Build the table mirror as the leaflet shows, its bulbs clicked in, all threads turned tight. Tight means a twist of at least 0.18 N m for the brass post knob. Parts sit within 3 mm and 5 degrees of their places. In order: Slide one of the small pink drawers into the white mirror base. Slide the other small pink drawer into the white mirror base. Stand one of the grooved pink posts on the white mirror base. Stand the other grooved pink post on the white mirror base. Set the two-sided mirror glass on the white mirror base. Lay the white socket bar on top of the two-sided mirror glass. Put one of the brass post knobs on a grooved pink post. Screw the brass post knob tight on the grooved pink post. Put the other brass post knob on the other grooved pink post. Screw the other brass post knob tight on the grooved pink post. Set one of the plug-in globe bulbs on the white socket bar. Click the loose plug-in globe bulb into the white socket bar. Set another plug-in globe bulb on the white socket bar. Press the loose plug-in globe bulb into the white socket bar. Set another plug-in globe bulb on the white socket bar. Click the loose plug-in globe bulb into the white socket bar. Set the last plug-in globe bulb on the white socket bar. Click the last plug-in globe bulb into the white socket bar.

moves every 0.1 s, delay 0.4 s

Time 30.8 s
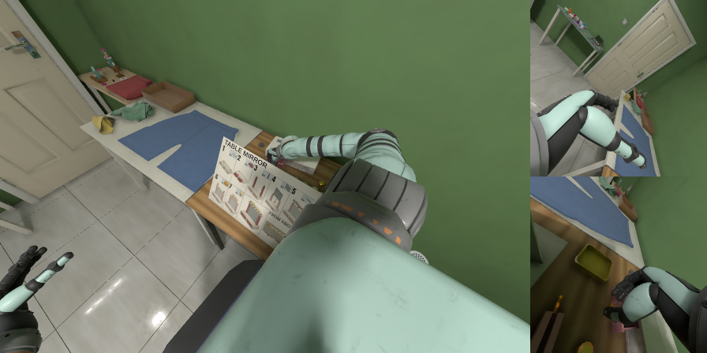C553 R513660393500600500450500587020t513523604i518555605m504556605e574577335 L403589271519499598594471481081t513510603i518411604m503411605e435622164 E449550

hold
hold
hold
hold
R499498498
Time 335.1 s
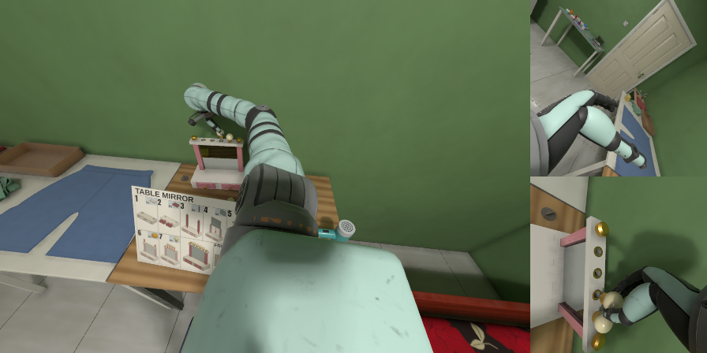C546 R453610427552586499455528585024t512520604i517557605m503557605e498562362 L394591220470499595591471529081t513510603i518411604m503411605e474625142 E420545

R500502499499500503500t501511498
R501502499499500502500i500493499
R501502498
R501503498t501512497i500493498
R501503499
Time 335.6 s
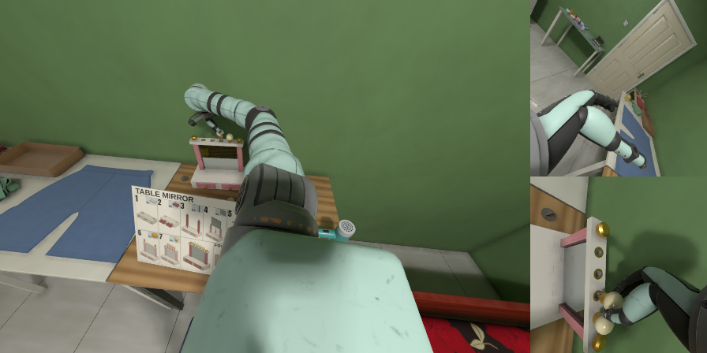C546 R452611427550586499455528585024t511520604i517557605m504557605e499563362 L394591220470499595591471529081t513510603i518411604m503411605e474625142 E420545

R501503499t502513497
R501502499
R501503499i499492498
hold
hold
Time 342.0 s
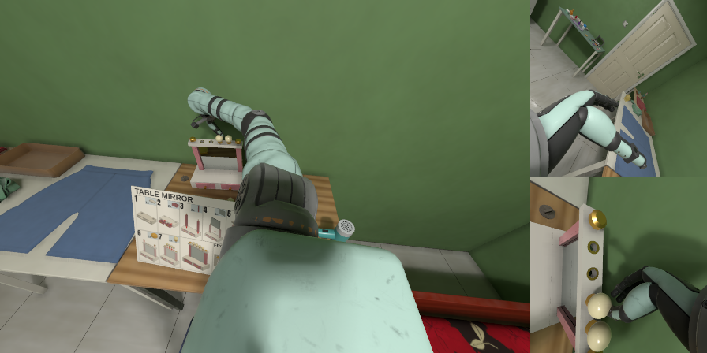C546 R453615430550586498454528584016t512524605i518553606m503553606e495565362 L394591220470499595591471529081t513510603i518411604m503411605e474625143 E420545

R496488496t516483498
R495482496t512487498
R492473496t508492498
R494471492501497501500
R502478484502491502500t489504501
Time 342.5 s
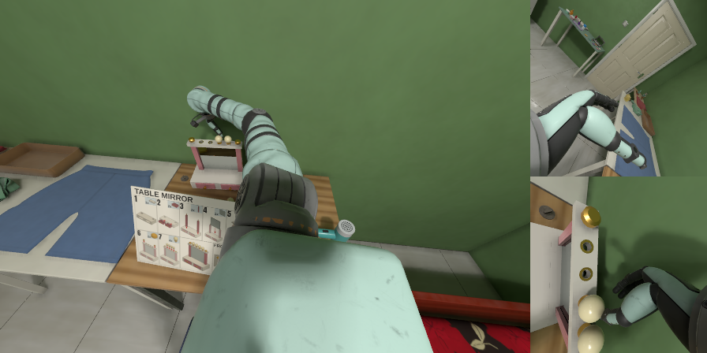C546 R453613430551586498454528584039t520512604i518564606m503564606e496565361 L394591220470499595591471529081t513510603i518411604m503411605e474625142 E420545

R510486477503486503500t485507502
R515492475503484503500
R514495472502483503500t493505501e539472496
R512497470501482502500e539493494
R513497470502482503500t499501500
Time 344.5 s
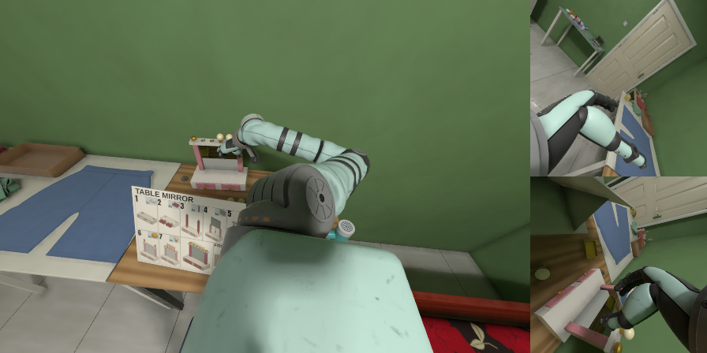C546 R472613383503586551400504498045t513510605i518568606m503568606e559578336 L394591220470499595591471529081t513510603i518411604m503411605e474625143 E420545

R508548484502490501500
R509548484501490501500e501511485
R508544485501490501500e499510489
R507536488502491501500e498509492
R505527491501493501500
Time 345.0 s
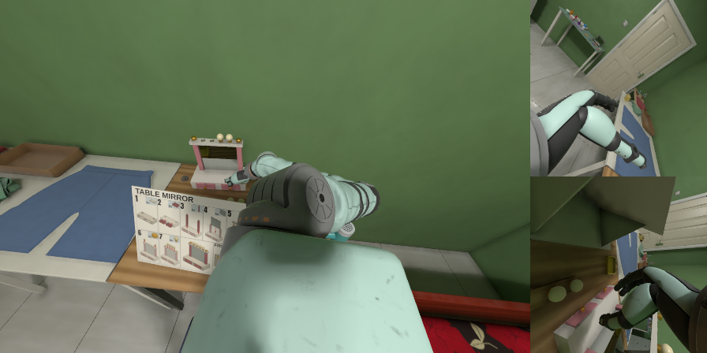C546 R477642373486583553404500473045t513510605i518568606m503568606e564593317 L394591220470499595591471529081t513510603i518411604m503411605e474625143 E420545

R503516495
R501507497500498500500
hold
hold
hold
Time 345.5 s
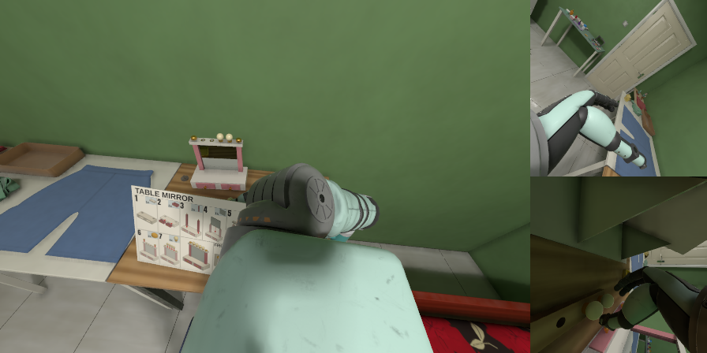C546 R480661367477582552408499461045t513510605i518568606m503568606e564597313 L394591220470499595591471529081t513510603i518411604m503411605e474625143 E420545

hold
hold
R500499500
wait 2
R498505507501500499500
R496512514
R496514514
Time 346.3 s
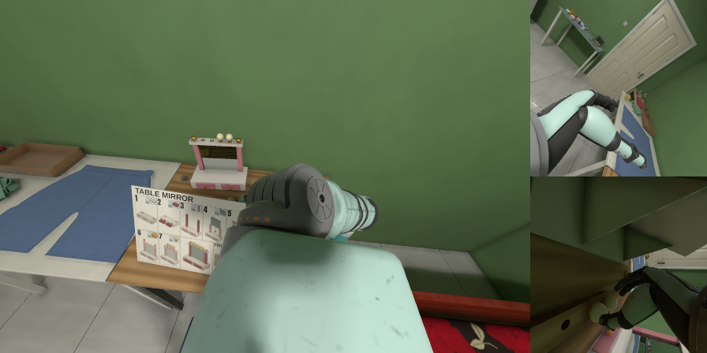C546 R481661367476582552409499460045t513510605i518568606m503568606e563597313 L394591220470499595591471529081t513510603i518411604m503411605e474625143 E420545

R496513511
R496511508
R497508506
R498504503
R499500500
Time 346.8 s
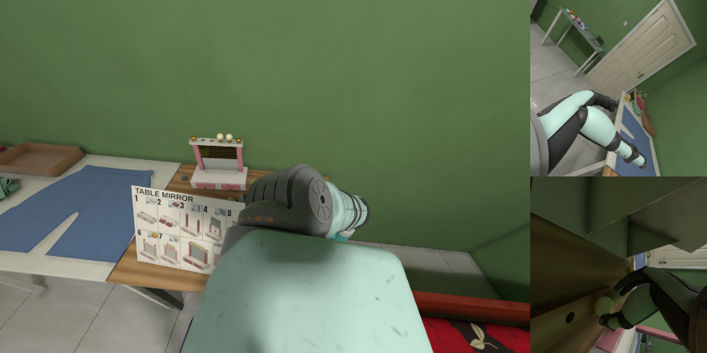C546 R479667372476582553409500459045t513510605i518568606m503568606e558601316 L394591220470499595591471529081t513510603i518411604m503411605e474625143 E420545

hold
hold
Rt500503500i500497500m500497500
Rt500505500i500495500m500494500
Ri500495500
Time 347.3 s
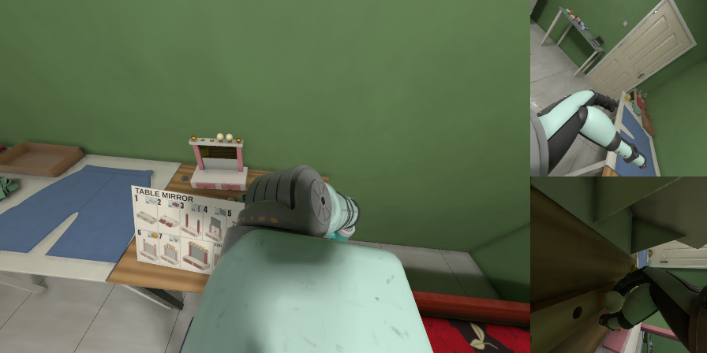C546 R478670374477582553409500460045t513510605i518568606m503568606e556603317 L394591220470499595591471529081t513510603i518411604m503411605e474625143 E420545

Rt500505500i500494500m500494500
Rt500505500i500494500m500494500
Ri500494500m500494500
Rt500505500i500494500m500494500
Rt500500499i500499500m500494500
Rt500502499i500497499m500499499
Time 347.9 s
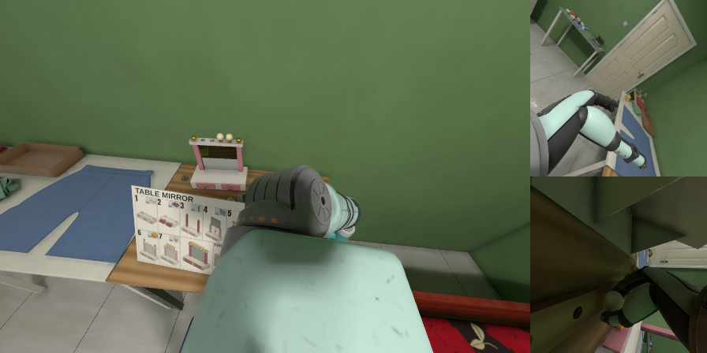C546 R478670374477582553409500460031t513516605i518560606m503560606e556603317 L394591220470499595591471529081t513510603i518411604m503411605e474625143 E420545

Rt500508498i500494498m500498498
Rt501514498i500491498
Rt500512498i500493498
Rm501497499
Ri499493498
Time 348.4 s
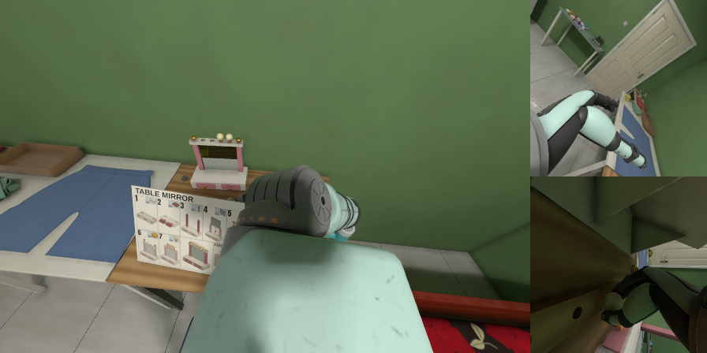C546 R478670374477582553409500460027t513517604i518557605m503556605e556603317 L394591220470499595591471529081t513510603i518411604m503411605e474625143 E420545

Rt501511498
hold
Ri499492498
R500497499t502512497m500496499
R500489499
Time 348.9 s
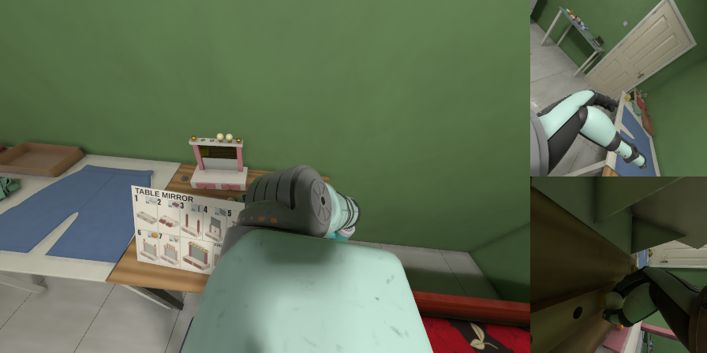C546 R478670374477582553409500460025t512518604i518557605m504556605e556603317 L394591220470499595591471529081t513510603i518411604m503411605e474625143 E420545

R499479500
R498470502501501500500t501513497i500491498
R496464504500503500500
R493458508500506500500e507482511
R489454513500509500500e503487510
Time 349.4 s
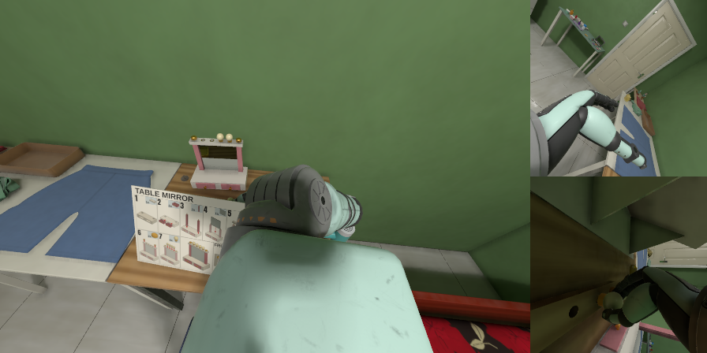C546 R478666374477582553408500460025t514518604i518557605m503555605e558600318 L394591220470499595591471529081t513510603i518411604m503411605e474625143 E420545

R487451515500511500500t500514497e499490512
R486450516500512500500i499490497e496492513
R487450516500512500500e493493515
R487450516500512500500
R486452517500513501500
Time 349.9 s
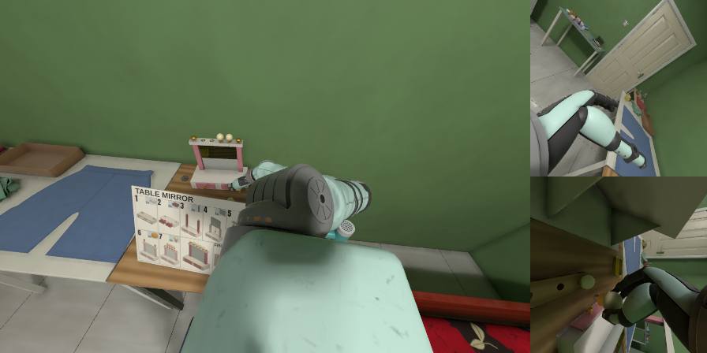C546 R474643380484582555404501472025t513519604i518557605m503555605e561592324 L394591220470499595591471529081t513510603i518411604m503411605e474625143 E420545

R484453518501514501500
R482456521501515500500
R481460524500517500500
R480467525500518500500
R480474525500518500500
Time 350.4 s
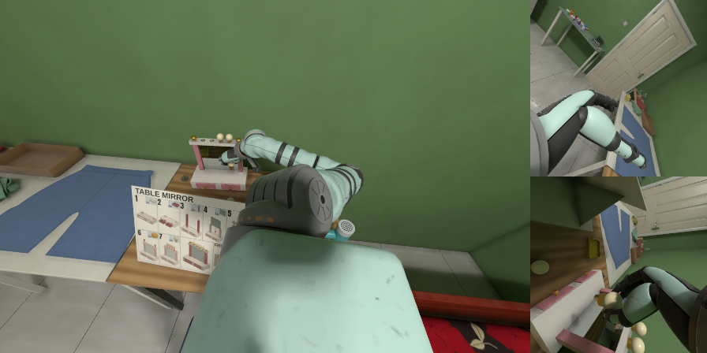C546 R467617390498582558400500496025t513518604i518556605m503556605e555586335 L394591220470499595591471529081t513510603i518411604m503411605e474625143 E420545

R480482525500518500500
R480489524500518500500e465493519
R480494524501518500500e463494517
R480497524501518500500
R481500523501518500500
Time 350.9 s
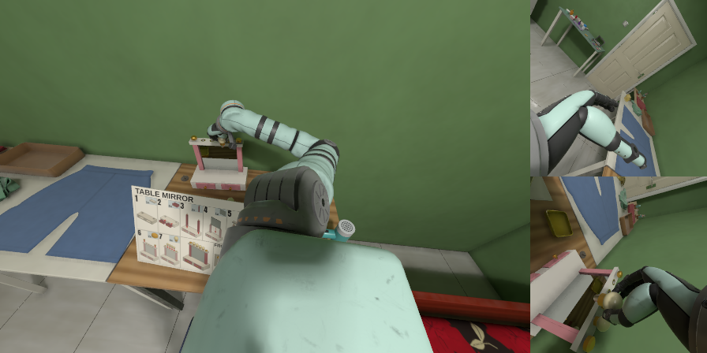C546 R458601405517582554404501529025t513518604i518556605m503556605e539577351 L394591220470499595591471529081t513510603i518411604m503411605e474625143 E420545

R482500522500518500500t502514497
R484501521500518500500
R486502519501518499500
R488502515501517498500
R490504511500517498500
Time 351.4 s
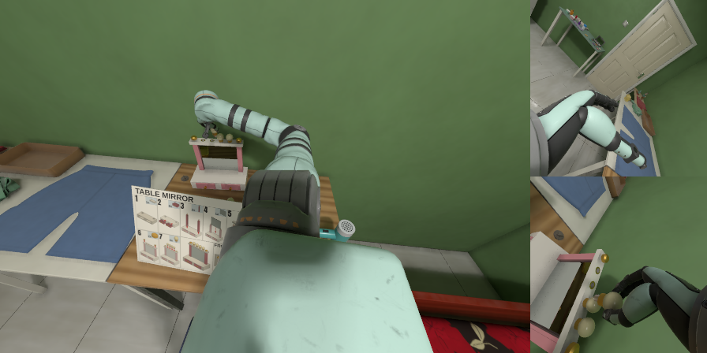C546 R448600419536582545421501561025t513518604i518556605m503556605e519573359 L394591220470499595591471529081t513510603i518411604m503411605e474625143 E420545

R493507507501516497500
R494511505501514497500
R496516502500510498500
R498519500500505499500
R500515499
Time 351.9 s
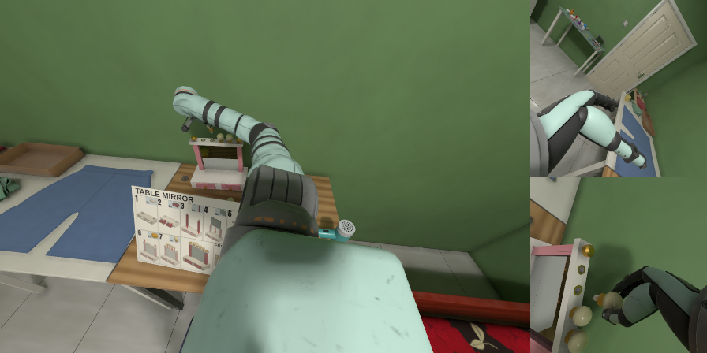C546 R443602427552580531446503584025t513518604i518556605m503555605e498574360 L394591220470499595591471529081t513510603i518411604m503411605e474625143 E420545

R501508498
R501502498
hold
hold
hold
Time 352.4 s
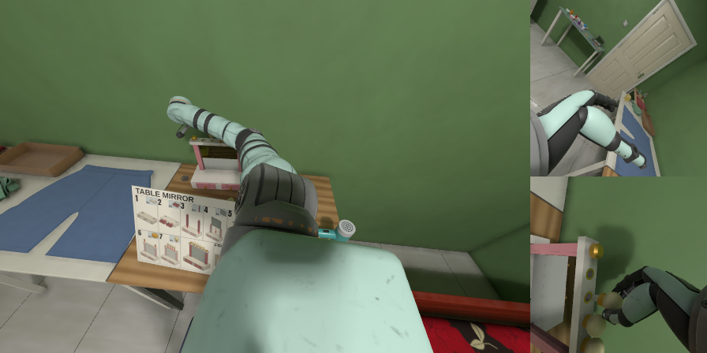C546 R442610428557578526454504589025t514518604i518556605m503555605e491578358 L394591220470499595591471529081t513510603i518411604m503411605e475625142 E420545

hold
R502498498
R503498498
hold
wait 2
R500499498501500499500
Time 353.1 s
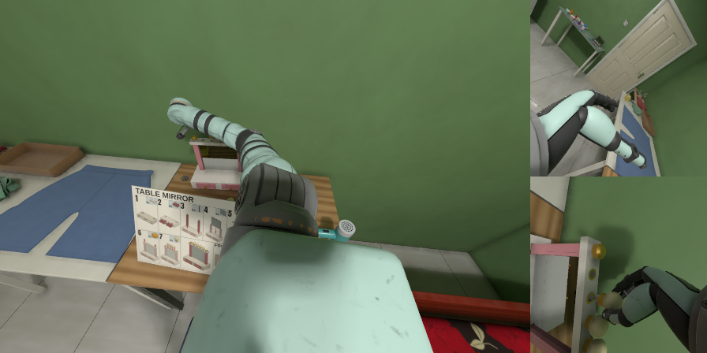C546 R442611428556578526454504589025t514518604i518556605m503555605e492578358 L394591220470499595591471529081t513510603i518411604m503411605e474625142 E420545

R500501498501500497500
R501502498501500497500
R501503498
R501503498
R501502499
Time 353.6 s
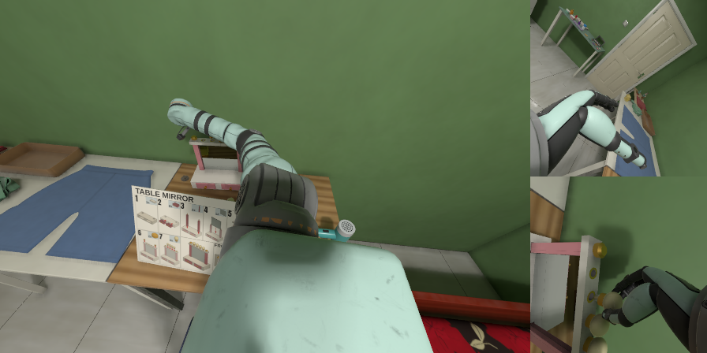C546 R442611428558577526454504589025t514518604i518556605m503555605e491578358 L394591220470499595591471529081t513510603i518411604m503411605e474625143 E420545

R501503499
R501505499
R501498500
R500498500
hold
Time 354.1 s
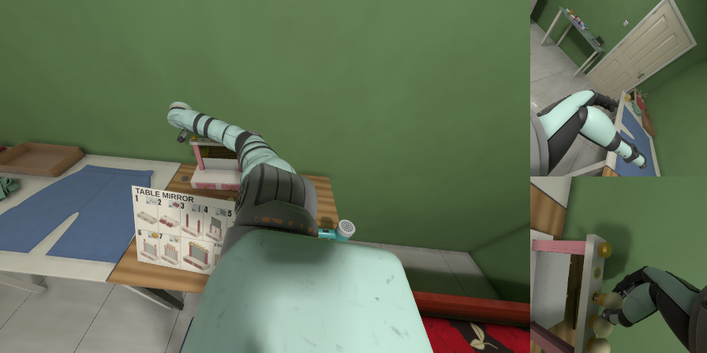C546 R442613428559576527454504589024t513518604i518556605m503555605e491579358 L394591220470499595591471529081t513510603i518411604m503411605e474625143 E420545

L501498499
hold
hold
hold
hold
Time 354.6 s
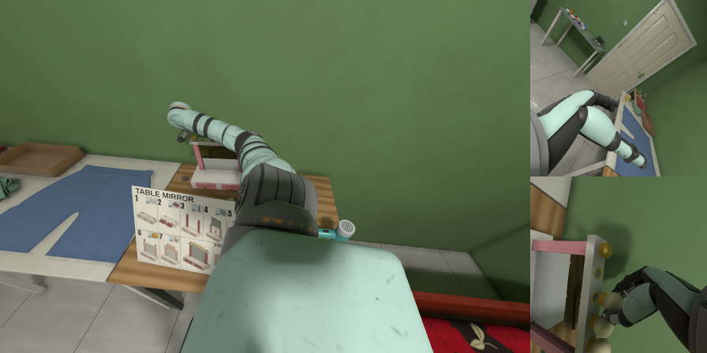C546 R442613428559576527454504589024t513518604i518556605m503555605e491579358 L394591220470499595591471529081t513510603i518411604m503411605e474625143 E420545

R501496499
R501494499
hold
hold
hold
hold
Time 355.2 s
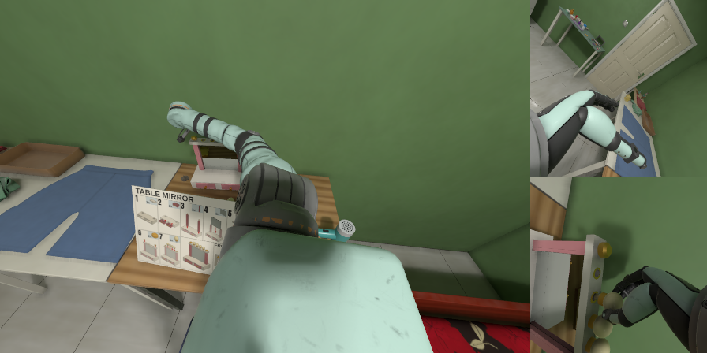C546 R442612428559576527454505589024t513518604i518556605m503555605e491579358 L394591220470499595591471529081t513510603i518411604m503411605e474625143 E420545

R501498499499500499500
hold
R501498499498500499500
R501498499496500499500
R501498499496500499500t500515497i499492498
R501498500496500499500
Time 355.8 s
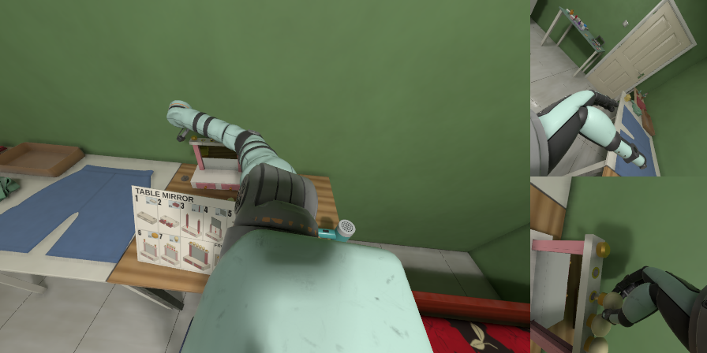C546 R442612428560576526454506589024t514518604i518556605m503555605e490579358 L394591220470499595591471529081t513510603i518411604m503411605e474625143 E420545

hold
R501498499498500500500
hold
hold
hold
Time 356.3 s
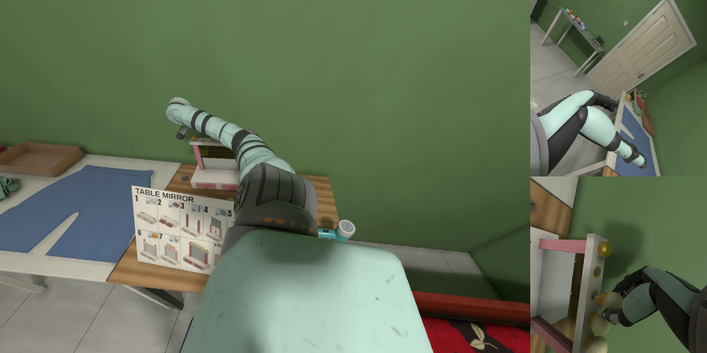C546 R442612428561576521454512588024t513519605i518556605m503556605e488578358 L394591220470499595591471529081t513510603i518411604m503411605e474625142 E420545

R501499499499500501500
R501501500498500501500
R501503500
R501503499
R501505498
R501507499499499500500
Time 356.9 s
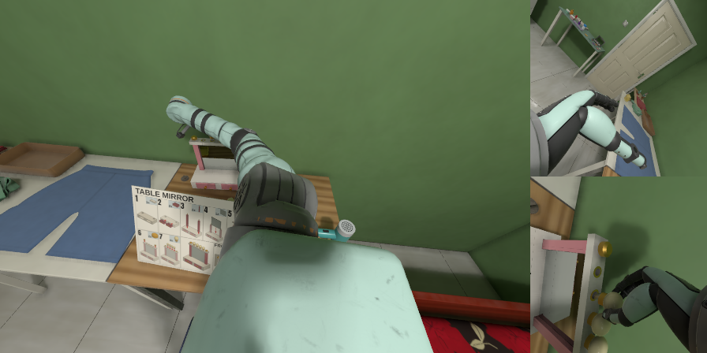C546 R442612428560577519454514588024t513519605i518556605m503556605e487577358 L394591220470499595591471529081t513510603i518411604m503411605e474625142 E420545

R501498500499500500500
hold
hold
hold
hold
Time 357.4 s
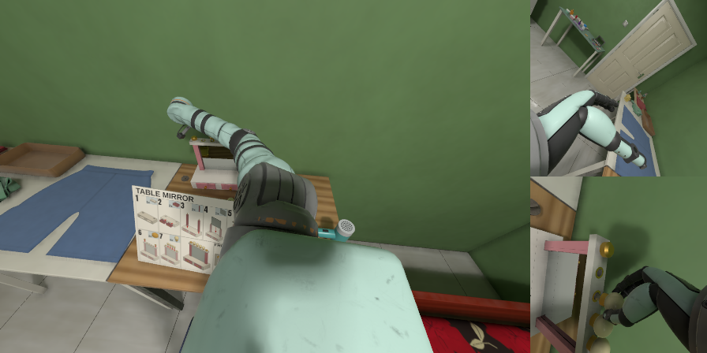C545 R442613428560578519454515587024t512519605i517556605m503556605e486578358 L394591220470499595591471529081t513510603i518411604m503411605e474625144 E420545

hold
hold
hold
R501496499
R501494499
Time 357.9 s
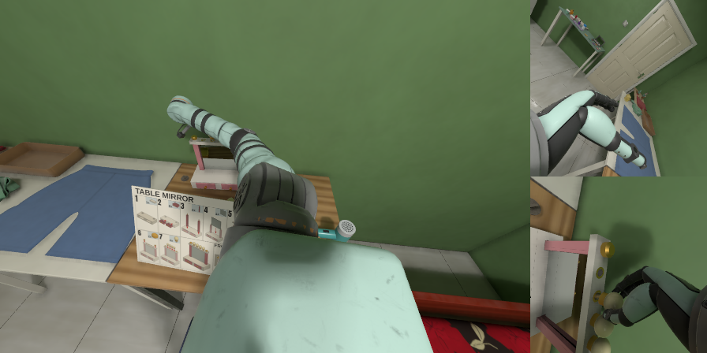C546 R442613428560578518454515588024t512519605i518556605m503556605e487578357 L394591220470499595591471529081t513510603i518411604m503411605e475625142 E420545

hold
hold
hold
hold
R501498499
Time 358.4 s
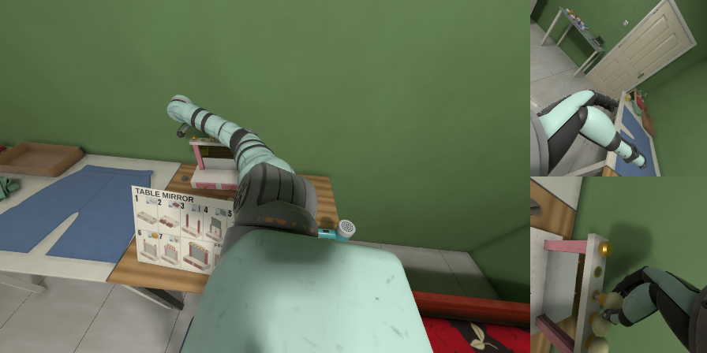C546 R442612428560578518454515588024t512519605i518556605m503556605e487577358 L394591220470499595591471529081t513510603i518411604m503411605e474625142 E420545

R501499500500499500500t503514497
R502501501500499499500
R502502500
R501503499
R501504499
R501498499
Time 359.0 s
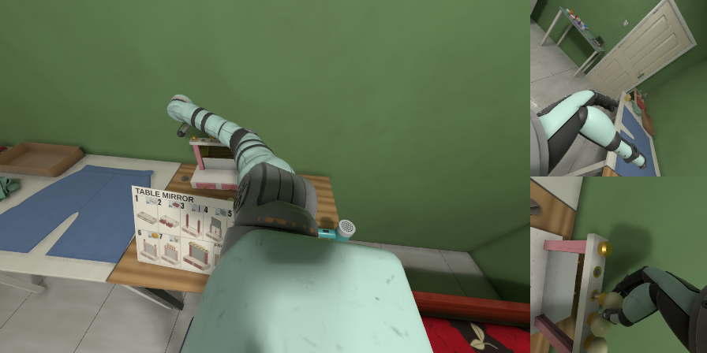C546 R443612429561577518454516587024t514519605i518556605m503556605e487577358 L394591220470499595591471529081t513510603i518411604m503411605e474625142 E420545

hold
R502499501
Rt500514496
hold
hold
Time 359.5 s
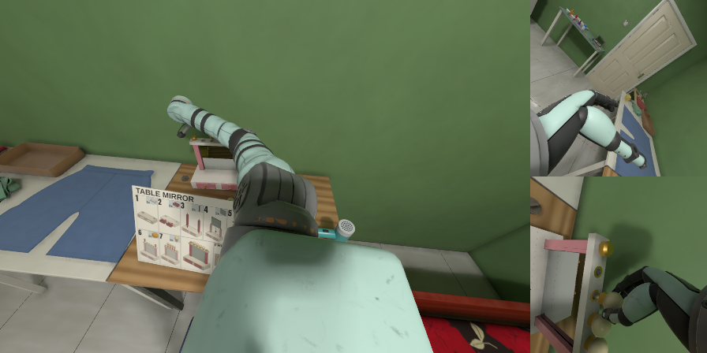C546 R442613429561577518454516587024t514519605i517556605m503556605e487577358 L394591220470499595591471529081t513510603i518411604m503411605e474625143 E420545

hold
R501496499
R501494499
hold
hold
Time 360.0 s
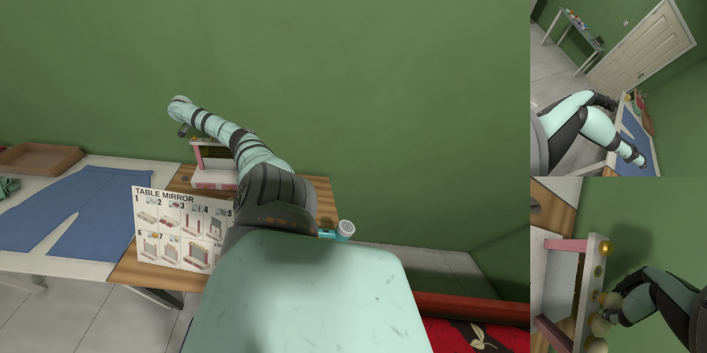C546 R443613429561577518454516587024t513519604i517556605m503556605e487577358 L394591220470499595591471529081t513510603i518411604m503411605e474625143 E420545

hold
R501498499499500500500
R502500499498500499500
R501502499
R501503499
R501503499500501500500
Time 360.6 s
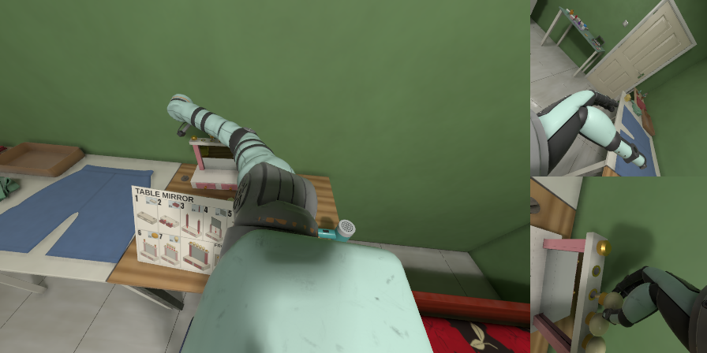C546 R443612429561577518454516587024t513519604i517556605m503556605e487577358 L394591220470499595591471529081t513510603i518411604m503411605e474625142 E420545

R501504499
R501498499500500500500
hold
hold
hold
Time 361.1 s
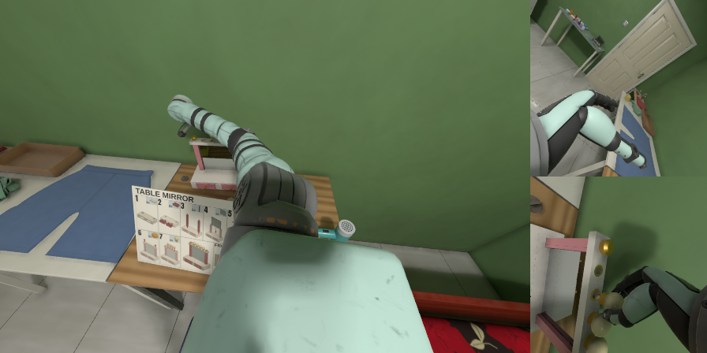C546 R443613429562577516455518587024t512518604i517556605m503556605e485577358 L394591220470499595591471529081t513510603i518411604m503411605e474625143 E420545

hold
hold
hold
R501496499
R501494499
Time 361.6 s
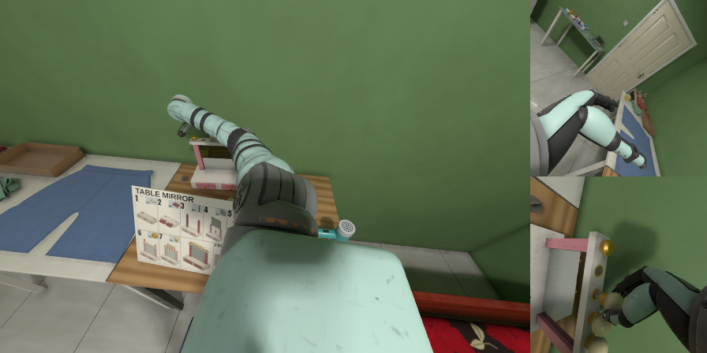C546 R443613429562577516454518587024t512518604i517556605m503556605e486577358 L394591220470499595591471529081t513510603i518411604m503411605e474625143 E420545

hold
hold
hold
hold
R500500499501500499500
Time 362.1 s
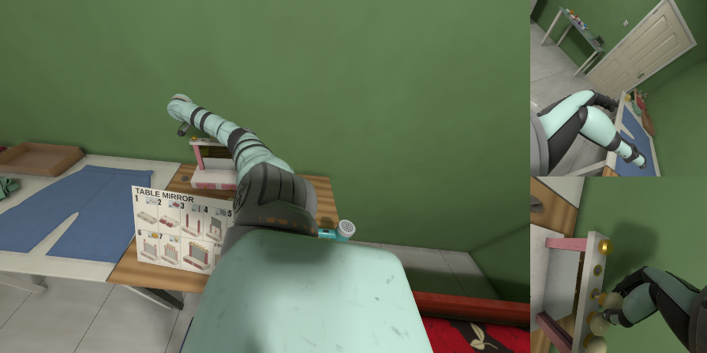C546 R443612429562577516454518587024t513519604i517556605m503556605e486577358 L394591220470499595591471529081t513510603i518411604m503411605e474625142 E420545

R500502499
R500503499501500500500
R501503499
R501504498
R501499500
R501498500
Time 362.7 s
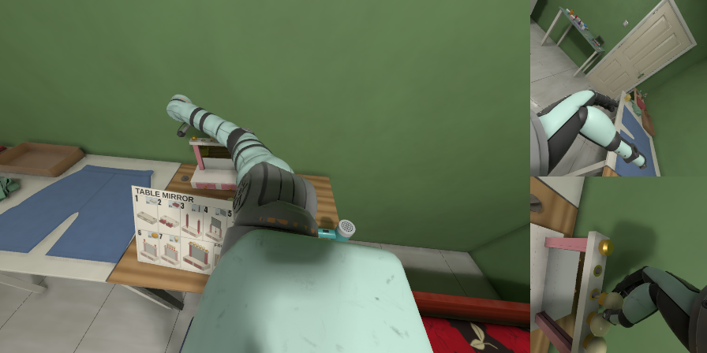C546 R443613429562576517455518587025t513519604i517556605m503556605e485577357 L394591220470499595591471529081t513510603i518411604m503411605e474625142 E420545

hold
hold
hold
hold
hold
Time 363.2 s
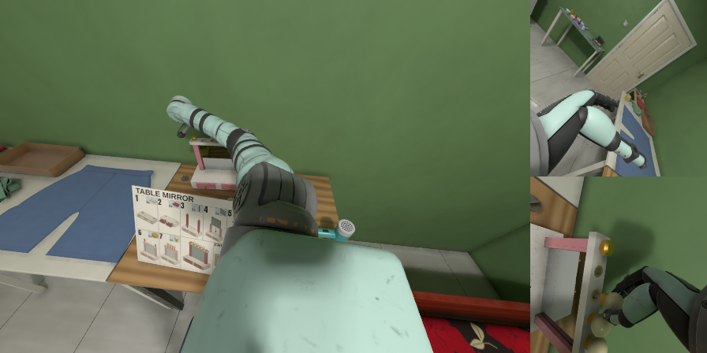C546 R443613429562576518455517587025t512518604i517555605m503556605e485577357 L394591220470499595591471529081t513510603i518411604m503411605e474625143 E420545

R501497499
R501495499
R501495499
hold
hold
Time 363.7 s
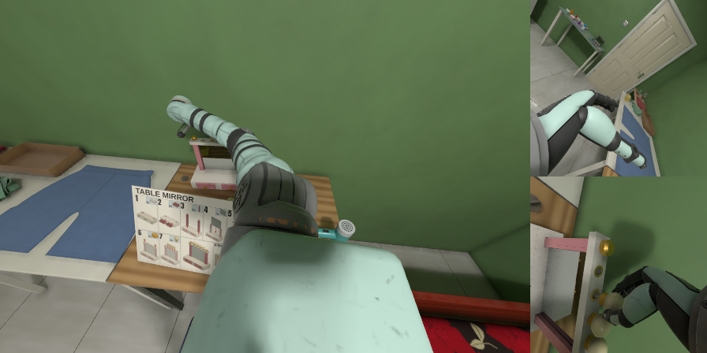C546 R443613429562576517455517587025t512518604i517556605m503556605e485577358 L394591220470499595591471529081t513510603i518411604m503411605e474625143 E420545

hold
R501499499
R501501499
R501503499
R501504498
R501505498
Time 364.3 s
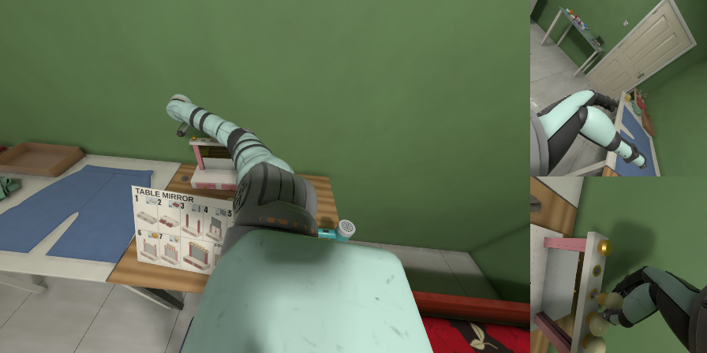C546 R443612429562576517455517587025t513518604i517556605m503556605e485577357 L394591220470499595591471529081t513510603i518411604m503411605e474625143 E420545

R501507499
R501507500499500500500t504514497i500493498
R502508500
R502504500t502507499m500496499
Rt501505499
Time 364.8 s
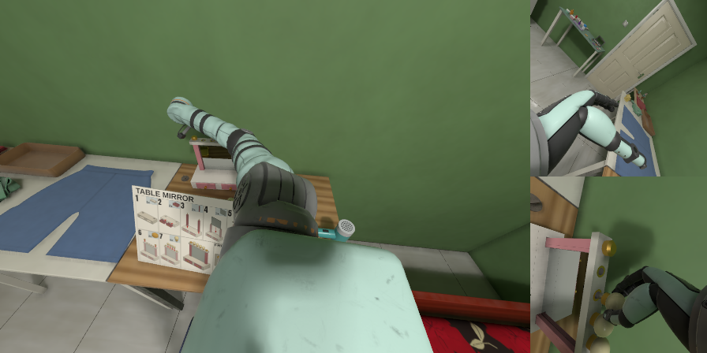C545 R442614429562576518455517587024t511519604i517555605m503556605e485578358 L394591220470499595591471529081t513510603i518411604m503411605e474625143 E420545

Rt501506499i500494499
Rt501508498
Rt501509498i500493499
Rt501510498i500492498m500497499
Rt501506499i500495499m500498500
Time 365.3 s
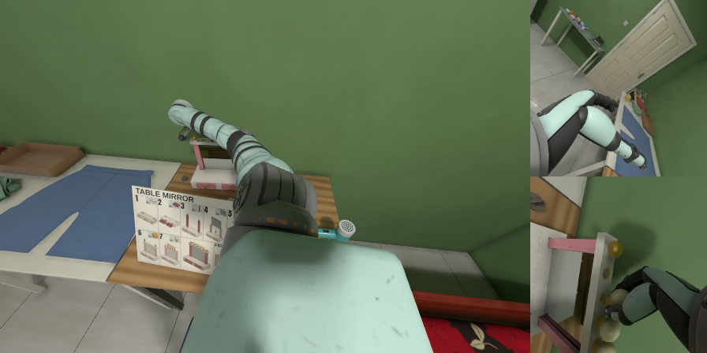C546 R443617429562576517455518587015t513524603i517553604m504552604e485578357 L394591220470499595591471529081t513510603i518411604m503411605e475625143 E420545

Rt501500500i500500499m500499500
Rt501499500i500501500m500501500
Rt500498500i500502500m500502500
Rt500498500i500503500m500503500
Rt500497500i500503500m500504500
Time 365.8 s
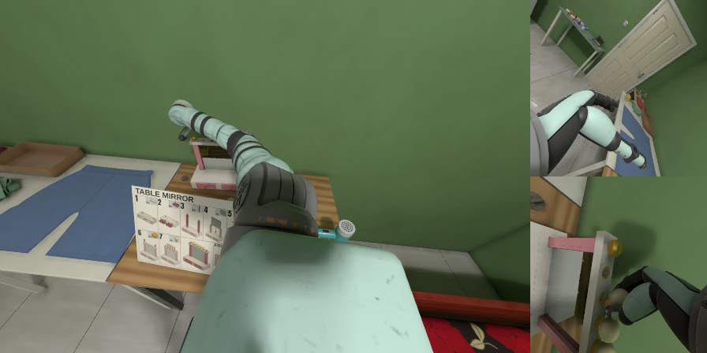C546 R443617429562576517455518587015t513524604i518553605m503552605e485578357 L394591220470499595591471529081t513510603i518411604m503411605e474625143 E420545

Rt500494500i500507500m500508500
Ri500507500m500508500
hold
Rt500498501m500503501
hold
